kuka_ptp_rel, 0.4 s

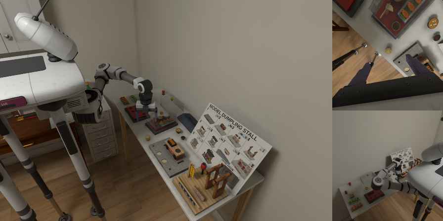R joints -62 103 76 137 71 90 46, 547 -51 158, 0 0 -100, 84 -54 0, 98. Torso joints 600. Base. Camera 146 -907 862, 44 70 -56, 85 -53 1

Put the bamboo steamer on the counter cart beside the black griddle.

PTP_REL {A1 0.13, A2 0.12, A3 -0.11, A4 0.10, A5 -0.08, A6 0.00, A7 -0.25}
SET_base({forward -10.2, left -12.2, turn_left 0.01})
